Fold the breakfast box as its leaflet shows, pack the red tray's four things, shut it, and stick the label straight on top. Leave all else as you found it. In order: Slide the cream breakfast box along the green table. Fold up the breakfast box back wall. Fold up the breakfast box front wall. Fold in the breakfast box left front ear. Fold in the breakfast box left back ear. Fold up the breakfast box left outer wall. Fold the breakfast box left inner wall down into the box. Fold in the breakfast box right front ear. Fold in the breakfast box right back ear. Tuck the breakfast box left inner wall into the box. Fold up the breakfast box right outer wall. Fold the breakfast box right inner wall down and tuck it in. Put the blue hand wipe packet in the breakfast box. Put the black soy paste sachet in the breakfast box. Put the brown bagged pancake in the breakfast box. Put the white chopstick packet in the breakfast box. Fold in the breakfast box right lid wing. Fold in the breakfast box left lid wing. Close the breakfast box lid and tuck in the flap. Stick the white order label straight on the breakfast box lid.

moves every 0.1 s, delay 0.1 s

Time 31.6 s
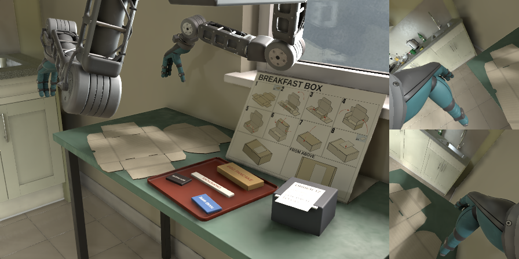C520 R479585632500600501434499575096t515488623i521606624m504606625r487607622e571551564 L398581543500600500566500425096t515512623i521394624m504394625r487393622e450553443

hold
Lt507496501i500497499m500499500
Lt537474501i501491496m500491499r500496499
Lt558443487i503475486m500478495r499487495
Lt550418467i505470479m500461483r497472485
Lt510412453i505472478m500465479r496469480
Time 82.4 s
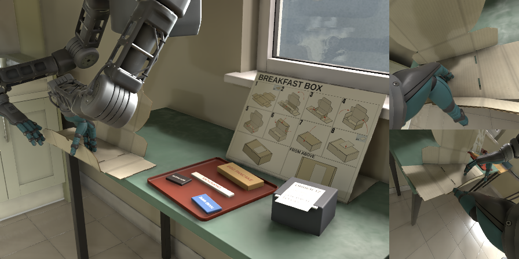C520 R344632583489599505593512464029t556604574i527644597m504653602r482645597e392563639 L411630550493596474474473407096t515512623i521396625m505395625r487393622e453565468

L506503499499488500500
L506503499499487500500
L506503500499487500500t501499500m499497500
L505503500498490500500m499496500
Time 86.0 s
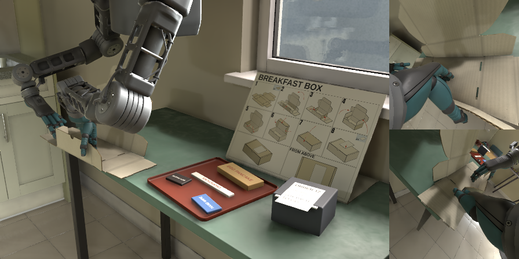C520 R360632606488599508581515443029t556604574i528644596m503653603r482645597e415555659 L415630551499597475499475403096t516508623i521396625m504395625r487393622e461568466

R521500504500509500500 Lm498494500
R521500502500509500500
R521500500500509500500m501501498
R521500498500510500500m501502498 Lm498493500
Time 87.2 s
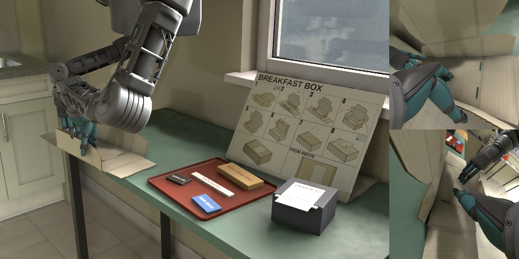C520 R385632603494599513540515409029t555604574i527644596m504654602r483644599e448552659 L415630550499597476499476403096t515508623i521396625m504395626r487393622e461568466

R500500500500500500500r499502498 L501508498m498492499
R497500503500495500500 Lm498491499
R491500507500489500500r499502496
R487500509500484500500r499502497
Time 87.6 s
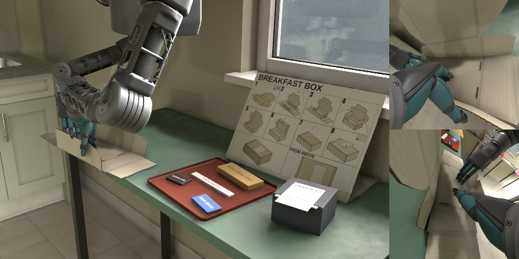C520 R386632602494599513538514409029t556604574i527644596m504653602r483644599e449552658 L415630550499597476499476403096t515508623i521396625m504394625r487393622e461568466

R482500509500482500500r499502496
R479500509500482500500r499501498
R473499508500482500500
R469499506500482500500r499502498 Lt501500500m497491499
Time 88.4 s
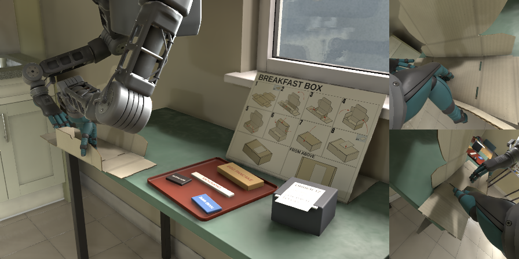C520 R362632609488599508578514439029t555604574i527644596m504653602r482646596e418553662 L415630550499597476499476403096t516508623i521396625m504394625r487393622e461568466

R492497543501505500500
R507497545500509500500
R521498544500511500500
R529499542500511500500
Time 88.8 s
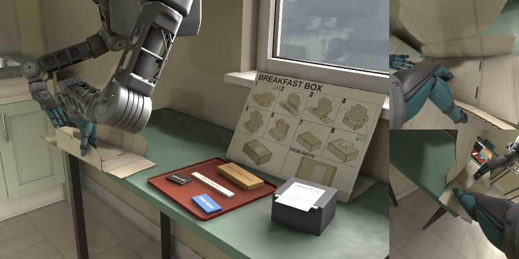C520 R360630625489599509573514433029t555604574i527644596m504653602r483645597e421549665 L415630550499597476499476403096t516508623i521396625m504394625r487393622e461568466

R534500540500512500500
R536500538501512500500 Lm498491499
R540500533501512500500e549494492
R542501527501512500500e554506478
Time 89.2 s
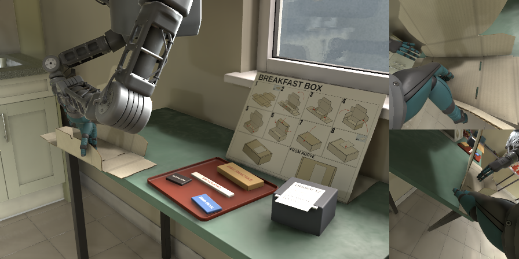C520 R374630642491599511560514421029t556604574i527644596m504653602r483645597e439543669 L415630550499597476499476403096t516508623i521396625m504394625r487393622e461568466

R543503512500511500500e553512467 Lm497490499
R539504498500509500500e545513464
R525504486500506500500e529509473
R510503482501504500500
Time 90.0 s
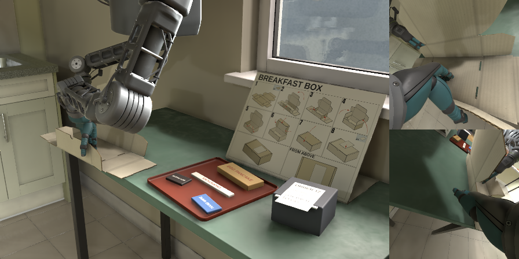C520 R394632643493599513544515411029t556604574i527644596m504653602r483645598e465548653 L415630550499597476499476403096t516508623i521396625m504394625r487393622e461568466

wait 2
R499499501 Lm498490499
R498499502r499500500
hold
Lt500499500
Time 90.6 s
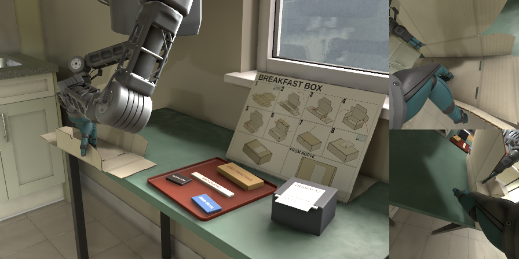C520 R394632644493599513544515411029t556604574i527644596m504653602r483645598e465548653 L415630550499597476499476403096t516508623i521396625m504394625r487393622e461568466

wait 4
R494500495
R487500490500499500500r499500499
R483499487500497500500
R485500487500497499500
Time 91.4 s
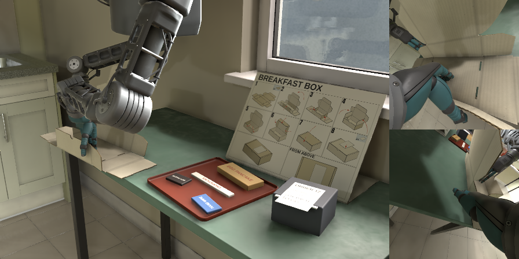C520 R391632641493599513544515412029t556604574i527644596m504653602r483645598e462549653 L415630550499597476499476403096t516508623i521396625m504394625r487393622e461568466

R486500486500496499500r499500500
R488500484500495500500r499499501
R489500484500495500500
R490500483500494500500
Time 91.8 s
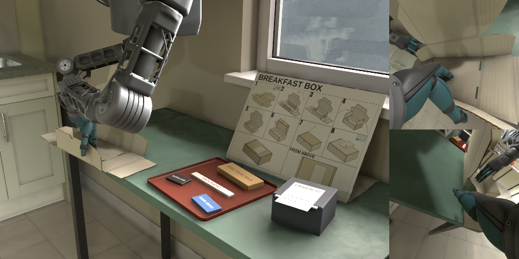C520 R385632635493599513550515415029t556604574i527644596m504653602r483644598e456552654 L415630550499597476499476403096t516508623i521396625m504394625r487393622e461568466

R491500482500494500500r499500500
R492499482500493500500e489508497
R494500481500492500500r499502498e489508497
R494500480499492500500
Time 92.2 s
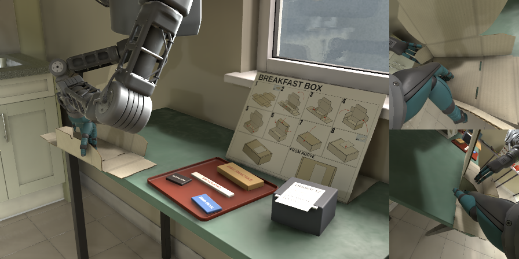C520 R381632627491599512558515420029t556604574i527644596m505653603r482643599e451555654 L415630550499597476499476403096t516508623i521396625m504394625r487393622e461568466

R496500481500491500500m499501498r501501499
R497499481500490500500m499502498
R499500481500490500500
R500500481500489500500m499502498
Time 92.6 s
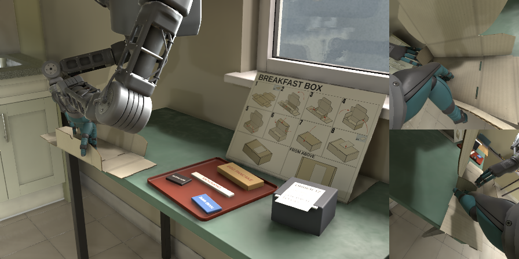C520 R379632618490599511569515429029t556604574i527644596m505652603r482644597e445557654 L415630550499597476499476403096t516508623i521396625m504394625r487393622e461568466

R503500481499488500500m499502498
R505500481499487500500m500502497
R507500482500486500500m500502497
R507500484500485499500m500500499r498500500
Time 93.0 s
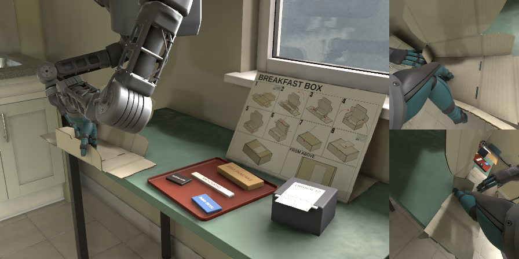C520 R379632610488599508580515442030t556604574i527644597m504654601r484644597e440559655 L415630550499597476499476403096t515508623i521396625m504394625r487393622e461568466

R508500487500483499500m501500500r499500500
R507500490500484500500m500499500e490501501
R506500494500488500500e495501500
R504499498500493500500m500499500
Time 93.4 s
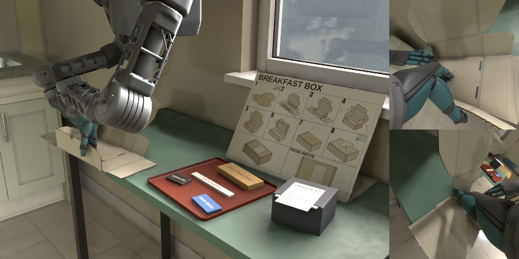C520 R382632603486599505592515463028t556604574i526643598m504651605r482644597e435559655 L415630550499597476499476403096t516508623i521396625m504394625r487393622e461568466

R501496502500498500500m500504495
R499491506500502500500i501501498
R495484511500505500500
R492479517500508500500i501501499
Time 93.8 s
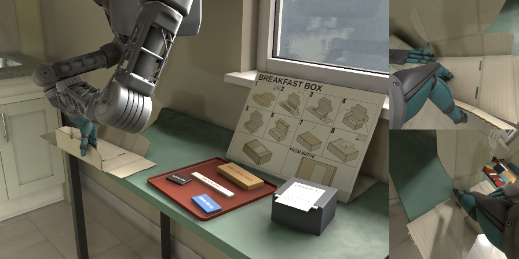C520 R383630603486599505593515467027t556604574i526643597m504649607r482644597e434558656 L415630550499597476499476403096t516508623i521396625m504393625r487393622e461568466

R489477521500509500500m500504494
R487478521500509500500i500500501m501504494e497485515
R484479516500509499500m501500500e489488514 Lm497490499
R478482510499507498500m500499500e480491511
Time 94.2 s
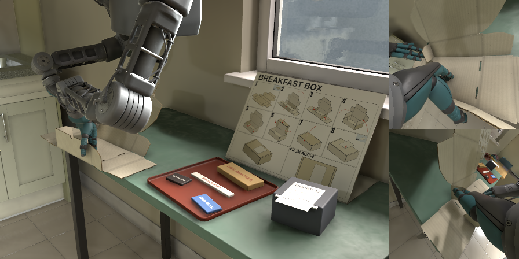C520 R379620611487599506589515456028t556604574i527644596m504651606r482644597e435554661 L415630550499597476499476403096t515508623i521396625m504393625r487393622e461568466

R466490500498505497500e464497506
R455498493498503497500m500505494e448498502
R451504486499502497500m500506493e443500496
R453508482499500498500
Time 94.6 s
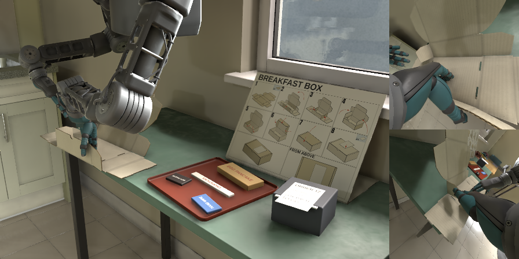C520 R365616611491599505585510449027t556604574i527644597m504648609r482644597e420552663 L415630550499597476499476403096t515508623i521396625m504394625r487393622e461568466

R455510477499498500500 Lt501500500
R458511474500497501500m500499500
R465510475503498500500
R474509477505499498500m500504495 Lm498490498
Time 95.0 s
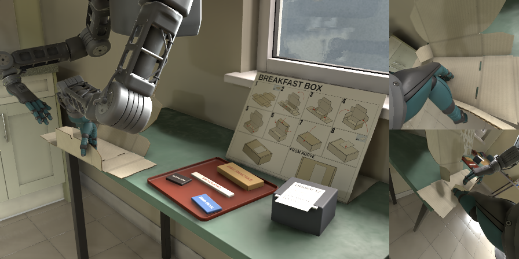C520 R345620602493600504586508450028t556604574i527644597m504650607r482644597e399555654 L415630550499597476499476403096t516508623i521396625m504394625r487393622e461568466

R489508481508501494500m500506493e474505475
R502506486511503491500e477499481
R509505489513503489500e479497484
R511505489514503489500m500499500e480498482
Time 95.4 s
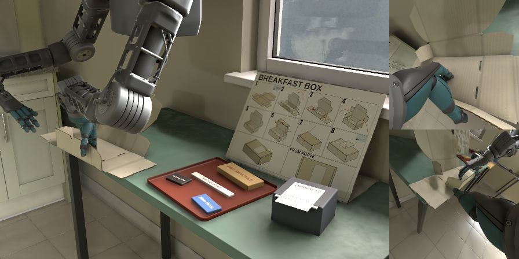C520 R340623594501599516586507450028t556604574i527644597m504651606r482644597e387557643 L415630550499597475499475403096t516508623i521396625m504393625r487393622e461568466

R511505488514504489500e482500480
R511505489514504489500m500499500e482500478 Lt499500500
R511506489514503488500m500505493e483500476
R511506489514503488500e484500474 Lm498491499
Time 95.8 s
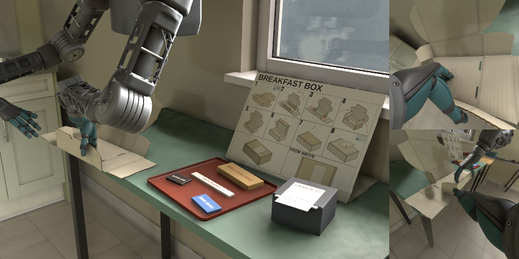C520 R345625589519591536584503447026t556604574i527644597m504647610r482644597e379557635 L415630550499597475499475403096t516508623i521396625m504393625r487393622e461568466

R511506489514504489500e486501473 Lm498491500
R510505490514504489500e488500473 Lt501500500
R508505492511503491500e490500476
R506504494508502494500e493500482
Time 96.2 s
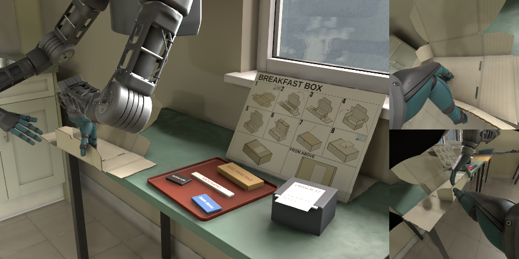C520 R350627585536577552582501443028t556604574i527644597m504650606r482644597e373557623 L415630550499597475499475403096t515509622i521396625m504394625r487393622e461568466

hold
R501500500501500499500 Lm497491499
hold
hold
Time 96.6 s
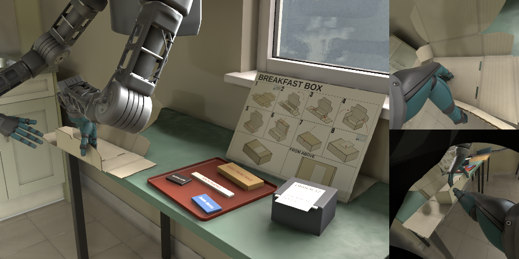C520 R352628583541571557581500441028t556604574i527644597m504650606r482644597e371557618 L415630550499597476499476403096t516508622i521396625m504394625r487393622e461568466

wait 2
Rt501499500i500499501m500504495
Rt514488507i499493507m500502497r500500501
Rt523462524i497484515m500490508r502493508
Rt509432541i495470523m500469518r503480517
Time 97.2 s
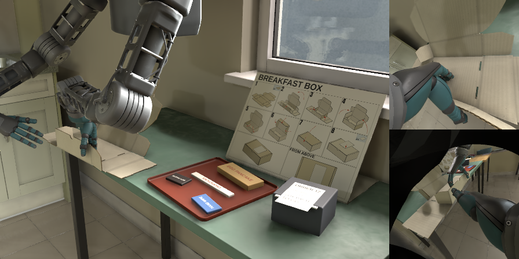C520 R352628583541571557581500441032t563598578i526640601m504650607r482645598e371557618 L415630550499597476499476403096t516508622i521396625m504394625r487393622e461568466

Rt471413544i495470520m499465516r504476518
Rt441419527m500469508r504472515
Rt452453510i499490505m500485501
Rt475474498r501488504
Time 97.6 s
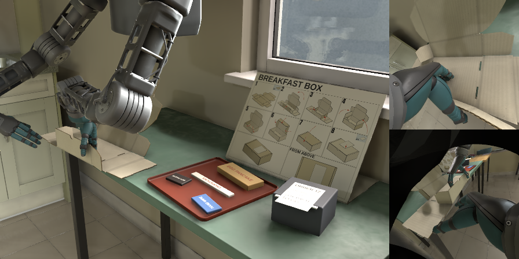C520 R352628583541571557581500441091t534503626i521608623m504610625r487614619e371557618 L415630550499597476499476403096t516508622i521396625m504394625r487393622e461568466

Rt489490497m500498500
hold
hold
Rt498500500 Lm498491499
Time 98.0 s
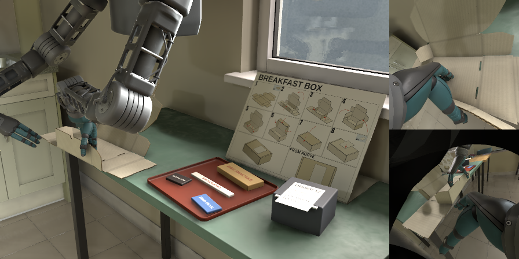C520 R352628583541571557581500441096t516488623i521604625m504607625r487607621e371557618 L415630550499597476499476403096t516508622i521396625m504394625r487393622e461568466

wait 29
Lm498491498
hold
hold
hold
hold
Lt501500500m498491500
hold
hold
hold
hold
hold
R501502501t500502501i500498501m500497500r500497500
R503505501t500512501i500488501m500488500r500487500e498499500 L501509498
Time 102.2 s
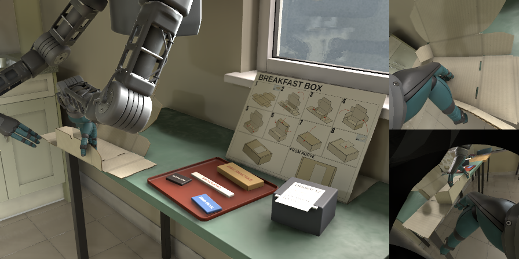C520 R352628583541571557581500441096t515488623i521604625m504607625r487607621e371557618 L415630550499597475499475403096t516509622i521396625m504393625r487393622e461568466

R504508502t500511501m500488500e498498500 L501510498
R504509503t500513500i500490499m500488500r500488500e499499500
R505511503t500511500i500491499m500488500r500488500e501501499 L501511498m497491500
R505511503t500512500i500490500m500488500r500488500
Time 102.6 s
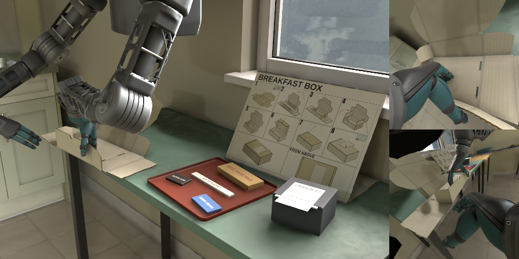C520 R353631584541571557581500441077t515500624i521591626m504594625r488594621e371556618 L414630550499597476499476403096t516509622i521396625m505394625r487393622e461568466

R505511503t500514500i500488500m500488500r500488500
R505511503t500507500i500493500r500493500
R505510502t500507500i500496500m500498500r500495500
R505510502t500502500i500496500m500496500r500496500 Lm496489499
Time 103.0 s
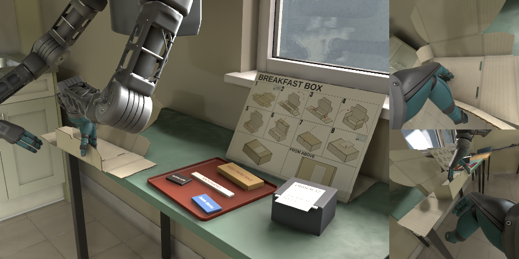C520 R355635585541571557581500441049t515515624i521579625m504579625r488579622e371557617 L414630550499597477499477403096t516509622i521396625m505395625r487393622e462568466

R505510504t500503500m500495500
R506508506t500506499i500496499m500497499
R509505509t501518497i500490499m500495499r500499500
R513502513t500503500i500498500m500498500 Lm496489499
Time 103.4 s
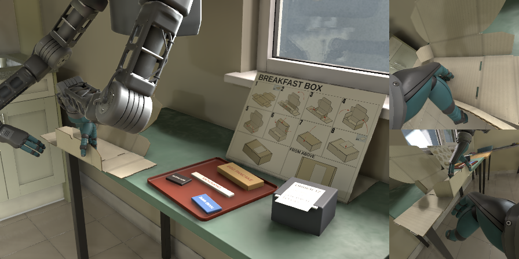C520 R358640586541571557581500441041t515519624i521574625m504575625r488576622e373559616 L414630550499597477499477403096t516509622i521396625m504394625r487393622e462568466

R515500516t500495501i500502501m500500501
R514498516
R509493512499501499500i500503500 Lm496488499
R506489509498503497500i501503500 Lm495490499
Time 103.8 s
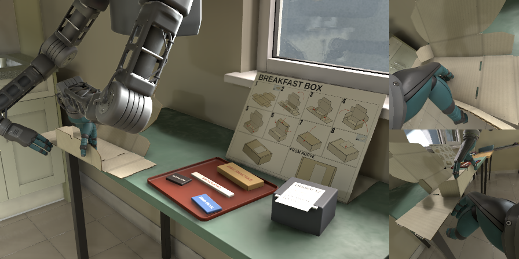C520 R363640591541571557581500441037t515521624i520572625m504574626r488575622e376559625 L414630550499597477499477403096t516509622i521396625m505393625r487393622e462568466

R505485506497505495500i501504500
R505483504496506494500 Lm495493500
R505483503495508493500i502505501
R507484501493510492500 Lm495497501
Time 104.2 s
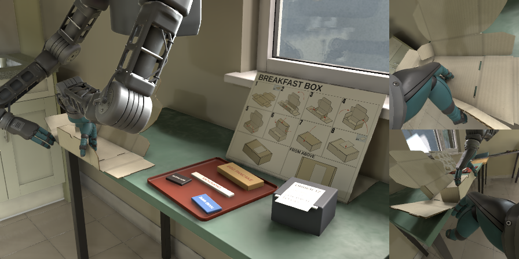C520 R365634593549571551576493436039t515519625i520573625m504574626r488575622e377557632 L414630550499597477498477403096t514508622i521396625m505388624r487393622e461568466

R510486501490511492500 Lm494499501
R512488501488511493500i502503500 Lm494500501
R513491500487511495500 Lt502500500m494502502
R514492500486510497500 Lm495504502
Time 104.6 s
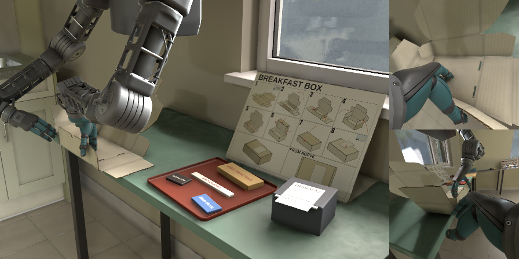C520 R369628593563571532564477427040t515519625i521574626m504574626r488575622e381556638 L415630551499597477498477403096t515508622i521396625m505387624r487393622e461568466

R515493500485509499500 L501510496m495505502
R515493500485508502500i502502500 Lm495507503
R515491499486506505500i501502500e513488525 Lm496508503
R512487498487503507500 Lm497509503
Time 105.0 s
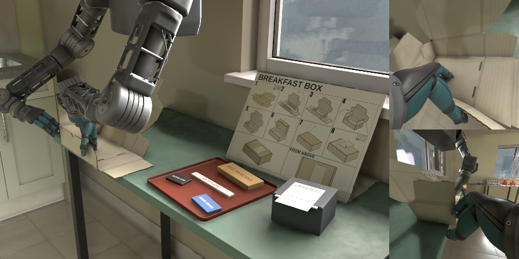C520 R375625592566575508553461425040t515519625i522575625m504574626r488575622e388554648 L414630551499597477498477403096t516508622i521396625m503387624r487393622e461568466

R511482498490501507500 Lm498510503
R513479497493500507500i500505500m500505501 Lm497510503
R514478496495500509500m500507501e510480524 Lm497510503
R515479495496499511500i499505500e510478523 Lm498508503
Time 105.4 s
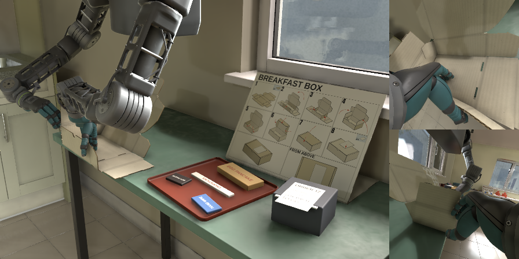C520 R378618591557582495556456429037t515519625i522572625m504570624r488575622e391546658 L415630551499597477498477403096t517509622i521396625m503392625r487393622e462568466

R520483493497499512500i499505501m501509502 Lm498508503
R523488492497499512500m501510502 Lm498509503
R520494493497499510500i500498500m501509502 Lt500499500m498509503
R514498494498500507500m501508502
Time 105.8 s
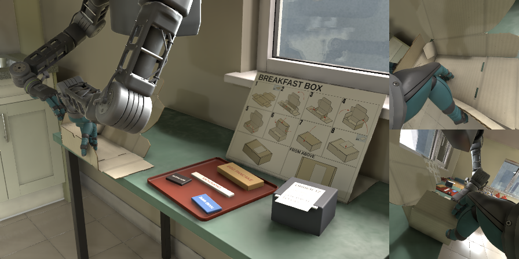C520 R384611589542590491563464431041t515519625i521578626m504573624r488575622e395536668 L415630552499597477498477403096t517509622i521396625m503392625r487393622e461568466

R509500496499500503500i500497500 Lm498509503
Rm500507502
hold
Lm499510502
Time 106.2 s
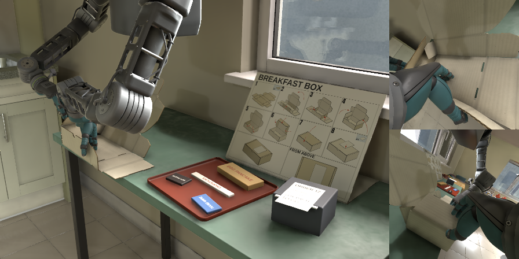C520 R388610587536593489565467432041t515519625i521575626m505575625r488575622e396532670 L415630552499597478498478403096t516508622i521396625m503392625r487393622e461568466

Rm499505501
hold
Rm499504501 Lt500500501m499510503
hold
Lt500499500
Rm500503501
Lt500498500m499511503
hold
Rm500502501 Lm500511503
